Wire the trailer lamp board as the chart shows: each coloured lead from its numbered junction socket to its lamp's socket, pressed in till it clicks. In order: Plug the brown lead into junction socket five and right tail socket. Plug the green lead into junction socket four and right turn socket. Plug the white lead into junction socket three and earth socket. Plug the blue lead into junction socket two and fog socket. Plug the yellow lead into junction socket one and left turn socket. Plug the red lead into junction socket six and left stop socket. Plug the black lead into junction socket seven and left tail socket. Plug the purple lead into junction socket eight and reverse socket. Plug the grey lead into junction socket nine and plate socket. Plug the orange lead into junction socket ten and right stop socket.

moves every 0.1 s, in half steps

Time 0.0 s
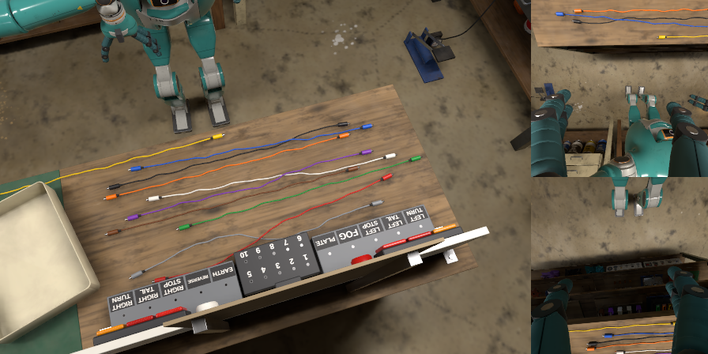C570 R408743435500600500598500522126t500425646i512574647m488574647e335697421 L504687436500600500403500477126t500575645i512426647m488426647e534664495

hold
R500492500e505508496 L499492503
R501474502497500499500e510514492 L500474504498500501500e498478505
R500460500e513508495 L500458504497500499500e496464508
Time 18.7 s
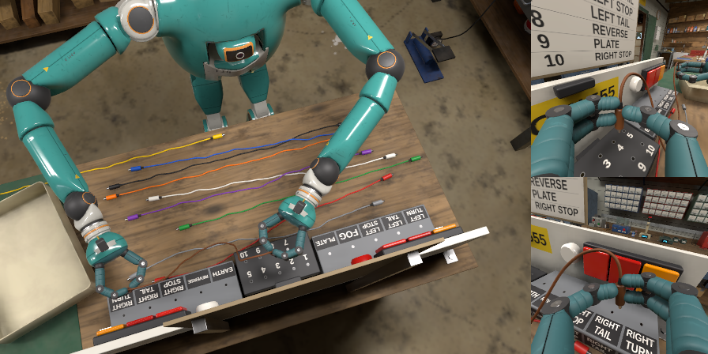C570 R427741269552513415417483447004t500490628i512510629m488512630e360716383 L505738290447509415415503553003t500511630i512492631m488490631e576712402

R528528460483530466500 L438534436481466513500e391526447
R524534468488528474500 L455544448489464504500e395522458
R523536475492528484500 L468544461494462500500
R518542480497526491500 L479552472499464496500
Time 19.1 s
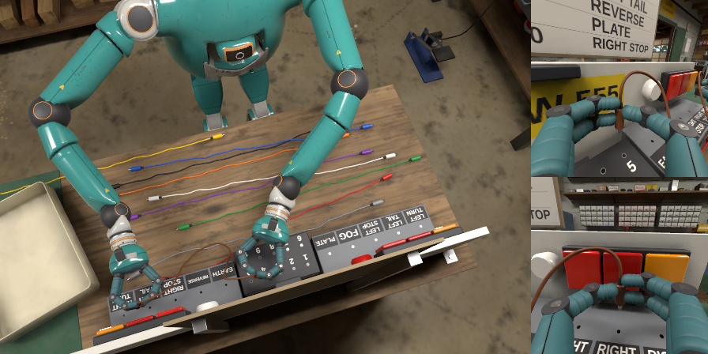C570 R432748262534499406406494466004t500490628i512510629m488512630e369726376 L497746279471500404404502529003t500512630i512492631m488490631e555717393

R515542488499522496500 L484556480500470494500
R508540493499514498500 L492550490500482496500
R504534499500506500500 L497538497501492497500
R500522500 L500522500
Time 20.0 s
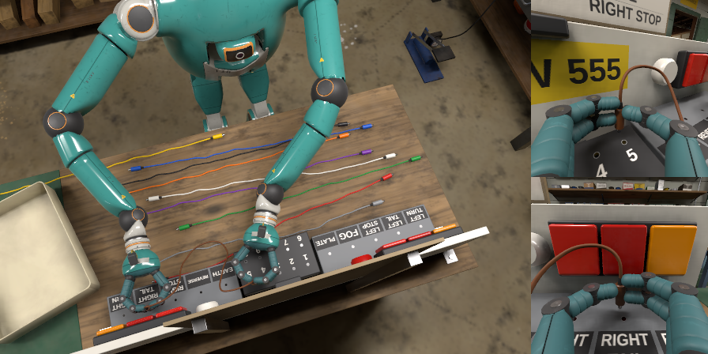C570 R433756261526499403403495474004t500490628i512510629m488512630e375732373 L496756277482501402402505518003t500512630i512492631m488490631e543724392

hold
L498500501
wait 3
R492500503
R486500503501500502500 L498500501
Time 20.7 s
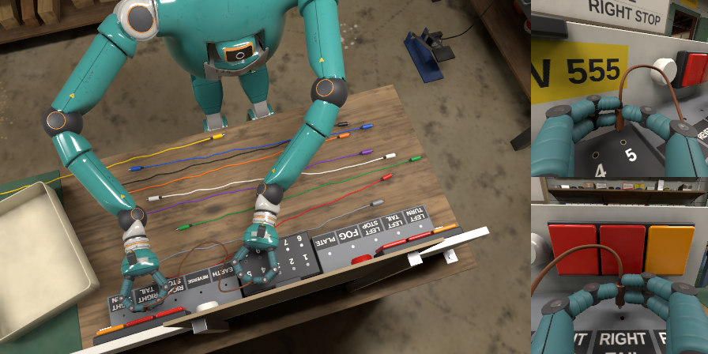C570 R433756261526499403403495474004t500490628i512510629m488512630e375732374 L496756277482501402402505518003t500512630i512492631m488490631e543724392

R482502504501500504500 L498502501501500502500
R484504504 L498502501
R488512502 L499504503
R496516500
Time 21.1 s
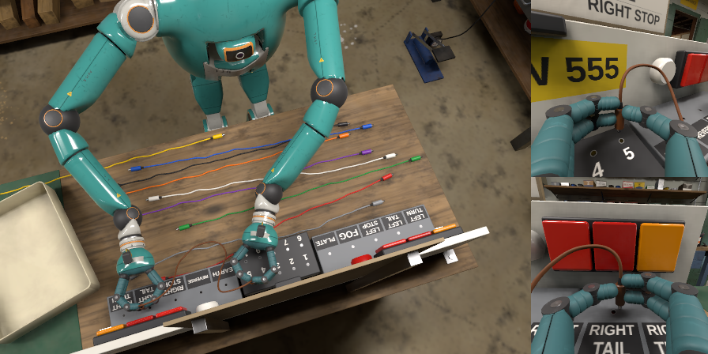C570 R430758261526500403404493474004t500490628i512510629m488512630e373732375 L495757278482502402402504518003t500512630i512492631m488490631e543725392

R512514498
R526504495 L500502500
R532500495 L498502501501500502500
R528500496
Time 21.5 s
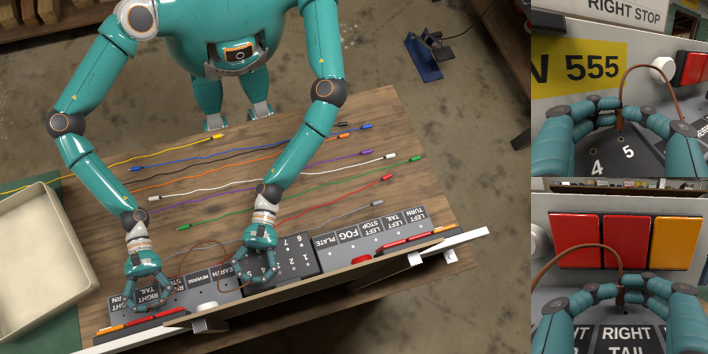C570 R435759260526500403404494474004t500490628i512510629m488512630e376734373 L495757278482502402402503518003t500512630i512492631m488490631e543725392

R518500497 L498502501
L499502503
R490498502 L499502503
R479496506 L498502501
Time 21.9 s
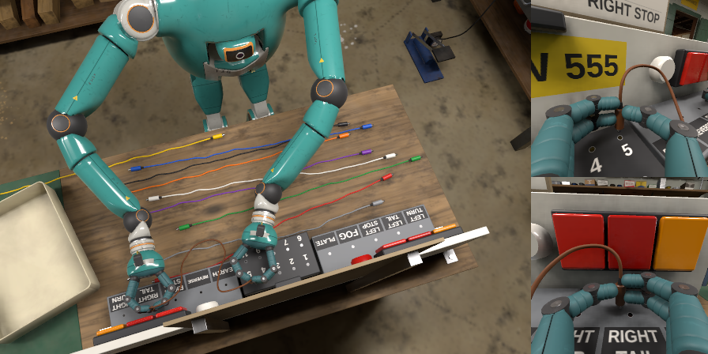C570 R435759261526500403404493474004t500490628i512510629m488512630e377734373 L495757278482502402402503518003t500512630i512492631m488490631e543725392

R477498506 L498502501501500502500
R485500506 L498504501
R494502502 L500506500
R498506501 L500510500
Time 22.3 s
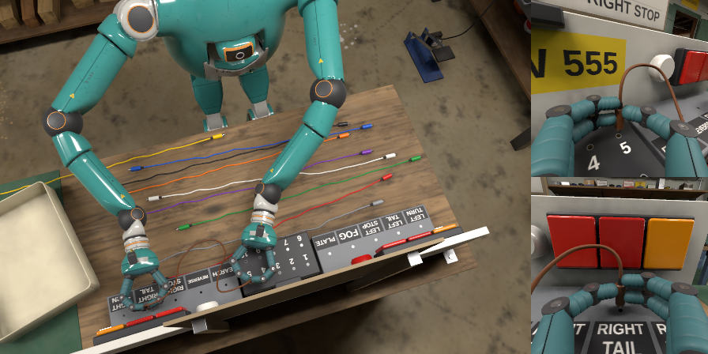C570 R432759261526500403404493474004t500490628i512510629m488512630e374733374 L494758278482502402402502518003t500512630i512492631m488490631e543726392

R500512500 L501516502
R500518500 L501520502
R502522499 L500522500504500499500
R502528499 L500528500510500498500
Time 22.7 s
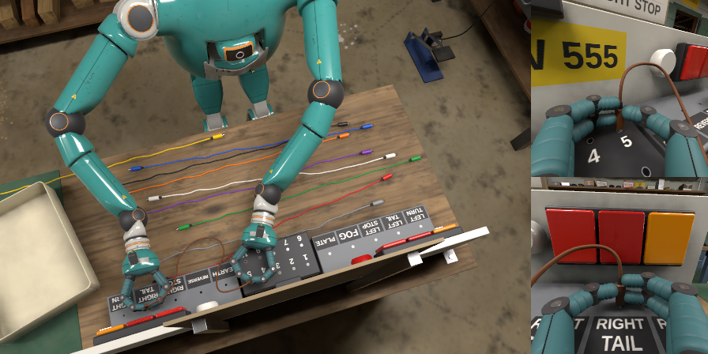C570 R432760261526499403404493475004t500490628i512510629m488512630e375735374 L494761279482502402402503518003t500512630i512492631m488490631e541728393

R502534499503500501500 L500532500
R502536499 L498536501506500500500
L498536501
L497526499
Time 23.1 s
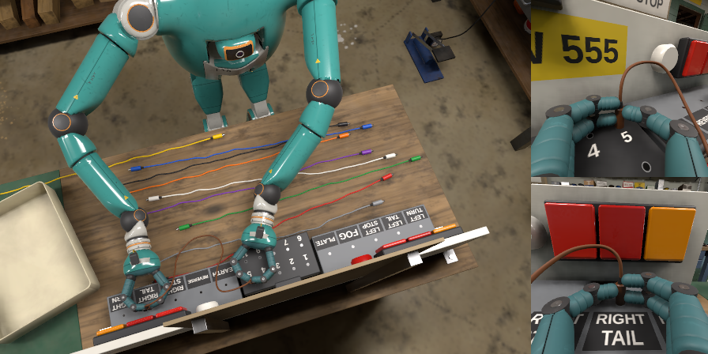C570 R432762261525498403403493475004t500490628i512511629m488512630e376736374 L495762279483505402402503517003t500512630i512492630m488490631e541728393

R501520497 L499520498
R501514497 L499514498
R502510499 L499510498
R502506499 L499506498
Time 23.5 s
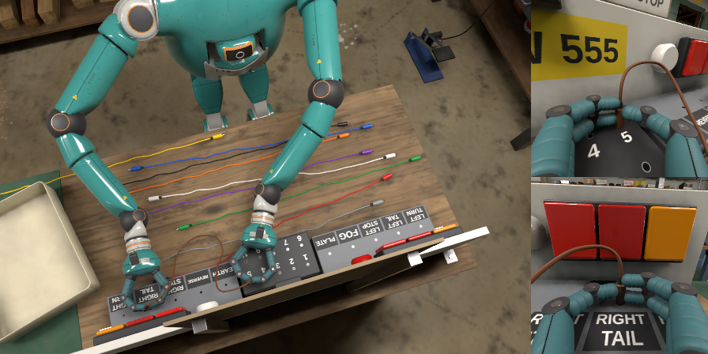C570 R432762261525500403404493475004t500490628i512511629m488512630e376735374 L495762279483506402402502518003t500512630i512492630m488490631e541727392

hold
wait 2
R501502497 L499502498
R502498499 L499498498
L499496498
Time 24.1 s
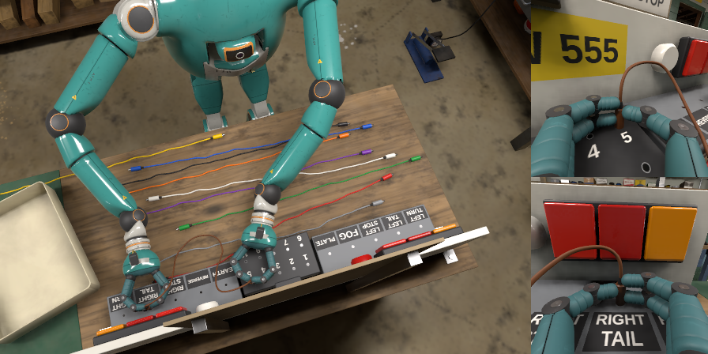C570 R432762261526500403404493474004t500490628i512511629m488512630e375735374 L494762279482506402402502518003t500512630i512492630m488490631e542727392

hold
hold
Rt500515490i500487493m500485492 L500498500t500482487i500514491m500516490
R502500499t500506495i500494497m500493496 L500500500t500491493i500505495m500508494
Rt500496500i500503500m500502499 Lt500502498i500494499m500497498
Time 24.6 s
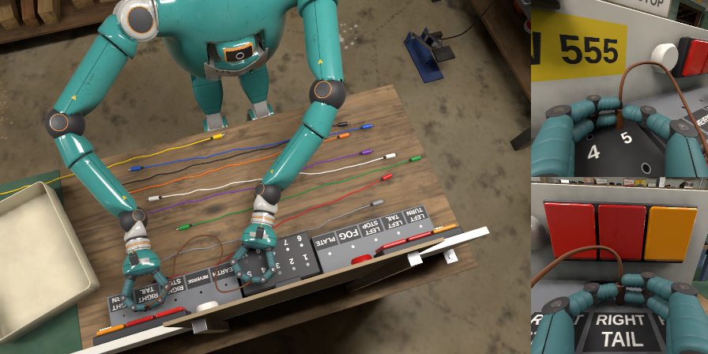C570 R432762261526500403404493474004t500490628i512511629m488512630e375735374 L494762279482506402402502518003t500512630i512492630m488490631e542726392

Rt500492502i500507501m500505501 Lt500507500i500491501m500493500
R502502499t500492502i500507501m500505501 L500502500t500508501i500490501m500493500
Rm500504501 Lt500506501i500494501
Rt500498500i500502500 Lt500502500i500498500m500498500
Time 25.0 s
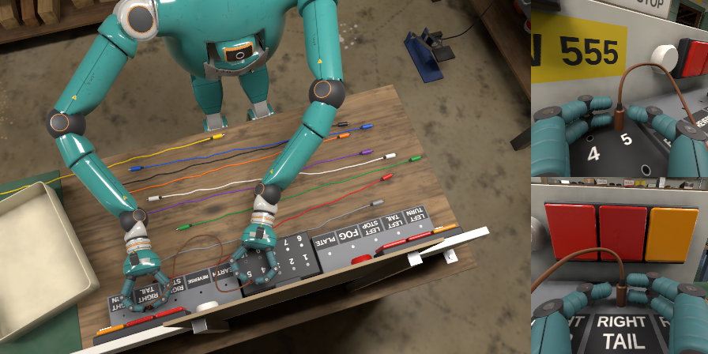C570 R432762261526500403404493474018t500481629i512517630m488517631e376735374 L494762278482506402402502518019t500519630i512483631m488483630e542726392

R498504501t500498500i500502500m500502500 L501504502t500501500i500498500m500498500
R495504510t500499500 L502504510
R494502519 L503504520m500499500
R491500533 L506496534500502500500
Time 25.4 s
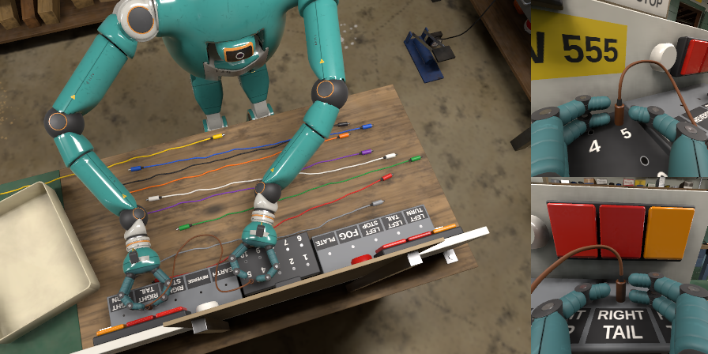C570 R432762263526500403404493474022t500480629i512519630m488519631e374735375 L495762281482506402402502518022t500520630i512481631m488481631e544726393

R489494540501496502500 L512486545500506500500
R496480536506482511500 L533458548502520499500
R503466525511466519500 L553432546506534498500
R510460520516460526500 L568422545509538495500
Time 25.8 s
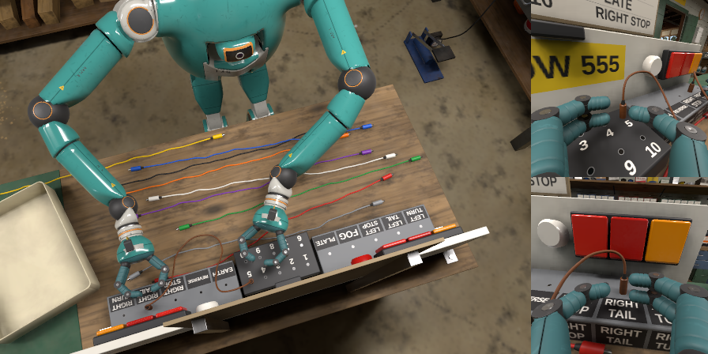C570 R431758270537506407408488462022t500480629i512519630m488519631e366727379 L501754290470508405405503531022t500520630i512481631m488481631e563716396

R511462519519460529500 L573428548513538489500
R511462519520460531500 L578438550516534481500
R511462517518462532500 L584446554519530476500
R512466521518464532500 L591458560520526473500
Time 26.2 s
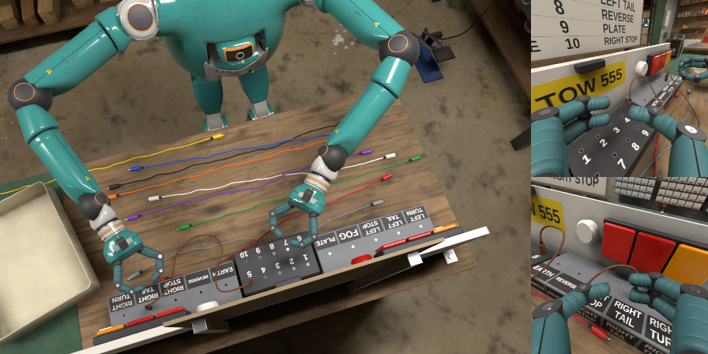C570 R434750275558528424427476436022t500480629i512519630m488519631e362713381 L517741302450524417416509553022t500520630i512481631m488481631e584700409

R513468523516464530500 L596468563521524471500
R513470525516466530500 L599476566522522468500
R515476529516468530500 L597482566522520468500
R516480532515470529500 L598490568522518468500
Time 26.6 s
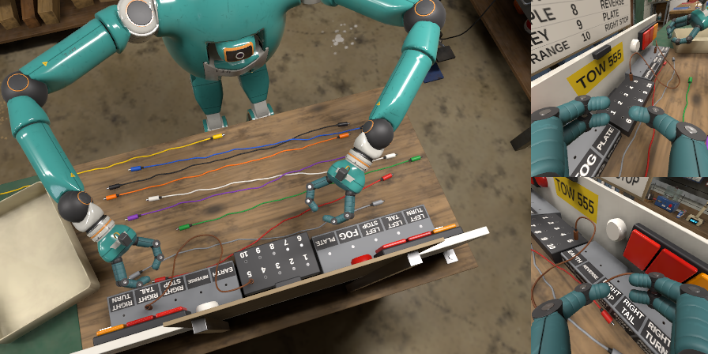C570 R438744281566550444453470417022t500480629i512519630m488519631e364705379 L538736316446547430428517567022t500520630i512481631m488481631e597691424

R515490535515472529500 L598498568522518468500
R516494539514474531500e512490493 L598502568522516468500e521472550
R516498539514476531500e522478483 L600508569522516468500e516474543
R518506538514476533500 L600514568525516469500e512480538
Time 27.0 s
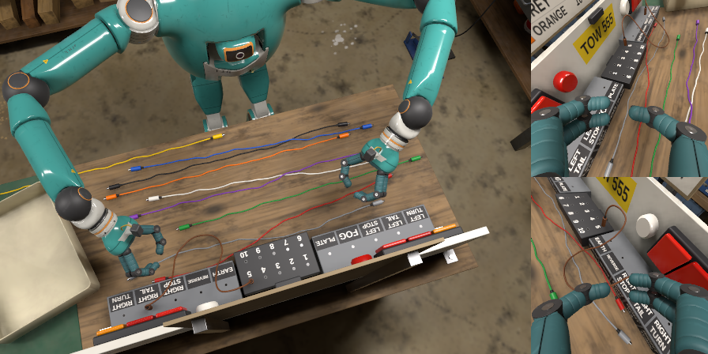C570 R441743290562569463476471407022t500480629i512519630m488519631e368701377 L558737332452569446441520578022t500520630i512481631m488481631e602685436

R519510540514478533500 L600520568525516469500
R519516540513480534500 L597522566525514469500
R517522541513480534500 L595528567525512469500
R520526542513480536500 L592534564527512469500
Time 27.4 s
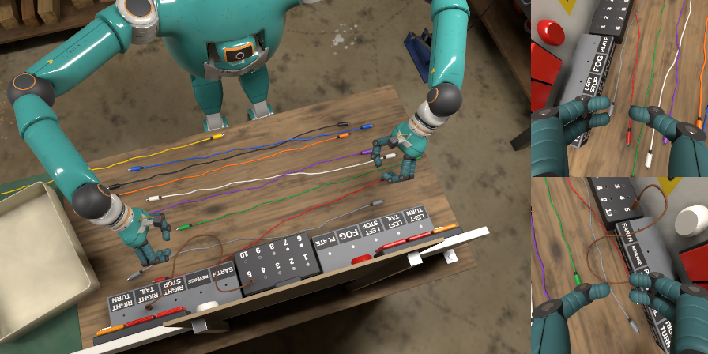C570 R445747299547586479498477403022t500480629i512519630m488519631e374697372 L579742347464586464454517587022t500520630i512481631m488481631e604684442

R520532544512480538500 L589542563527512469500e501494508
R520538544513480540500 L589548563526510467500e500492506
R519542544512480538500 L585552558526510467500
R518546542509480537500 L578558550525510469500
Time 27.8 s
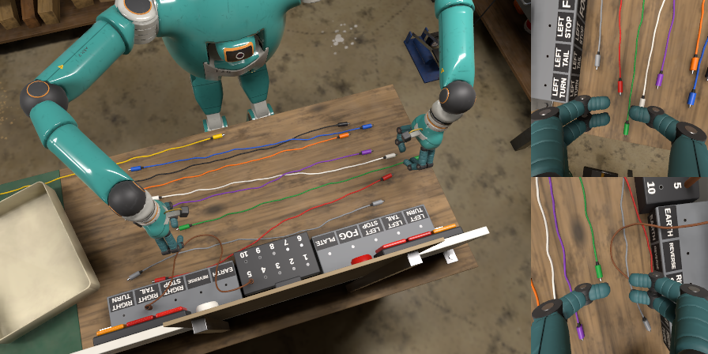C570 R449755309523597493518488402022t500480629i512519630m488519631e383696367 L599752361483597484464509593022t500520630i512481631m488481631e605683444

R516552539509482535500 L570566545524510472500
R514550531508488527500 L553564534520510478500
R508548523505492519500 L538560522513508484500
R502542512502496512500 L521548511507506491500
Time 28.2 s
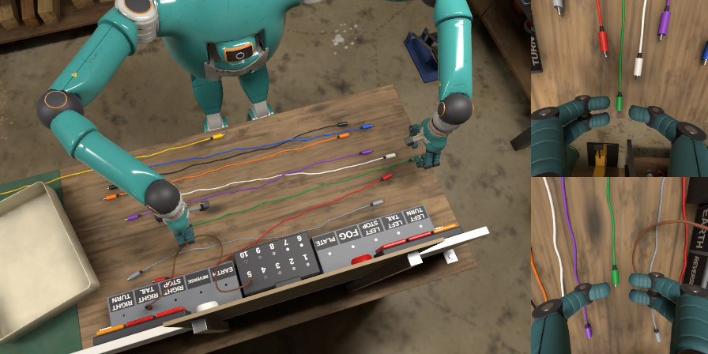C570 R451766316502600499529498404022t500480629i512519630m488519631e391699363 L611766369499600499472501596022t500520630i512481631m488481631e605687442

R502534506 L508538504
R501520502 L502522499
L500508500
R500500500500498500500
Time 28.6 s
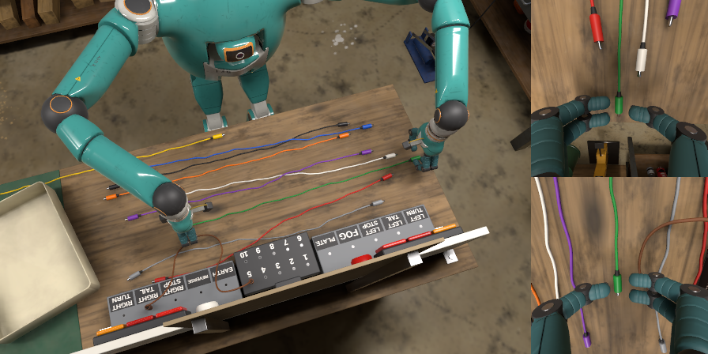C570 R451771317500600499530499405022t500480629i512519630m488519631e392701362 L612771370500600500473500596022t500520630i512481631m488481631e605689440

R500500500
hold
R499502498t500502500i500497500m500497500 L500502500t500499500
R497518497502502499500t500503499i500498499m500498499 L497514499500496500500t500497499i500502499m500502499
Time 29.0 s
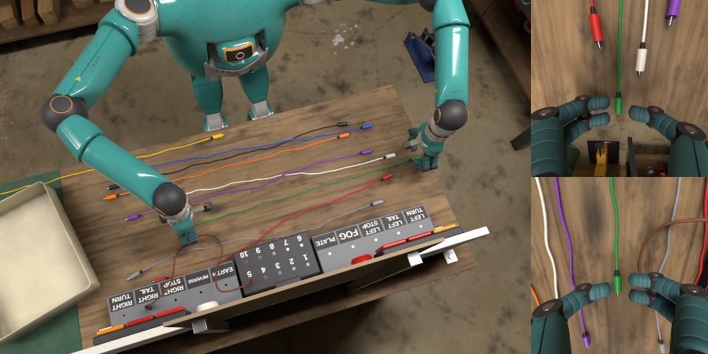C570 R451771316500600500531500405021t500480629i512519630m488519631e392701362 L612771370500600500473500596022t500520630i512481631m488481631e605689440

R495534498502504499500t500502500i500498500m500498500 L497526497501492502500t500498500i500503500m500503500e495506487
R497538499t500503499i500498499m500498499 L499532496t500497498i500503499m500503499e495506487
R499528498t500499500i500500501m500500501 L499526496500498500500t500494497i500505498m500505498
R500520500t500502499i500498499m500498499 L500520500t500499500i500501500m500501500
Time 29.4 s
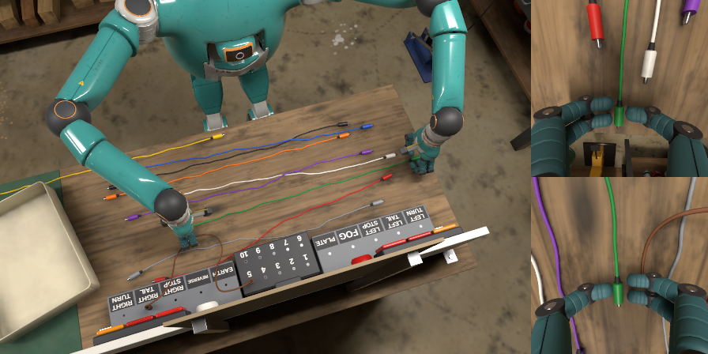C570 R450778316500600500529500404016t500483629i512516630m488516630e393704362 L612777369500600500469499595012t500515627i512485629m488485629e605690438

R500512500t500503501i500497501m500496501 L500512500t500498500i500502500m500502500
R499512503t500504501i500496501m500496501 L500508500t500498502i500503501m500503501
R499512503t500503501m500496501 Li500504501m500504501
Rt500503501i500496501m500496501 Lt500497501i500504501m500504501
